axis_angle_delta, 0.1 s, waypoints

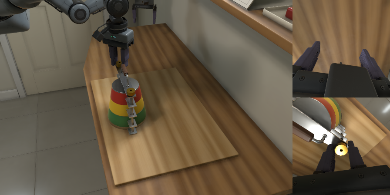R 353 -172 191, 0 0 -100, -70 71 0, 32. L 616 336 119, 0 0 -100, 91 -42 0, 94. Base. Camera 172 -986 673, 26 75 -61, 95 -32 0

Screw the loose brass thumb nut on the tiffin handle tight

right position: -0.1 0.0 0.1; rotation: 0.00 0.00 1.00 51.8
left position: 0.0 0.0 0.1; rotation: -0.05 0.55 -0.83 0.3
base: 0.0 0.0 0.0
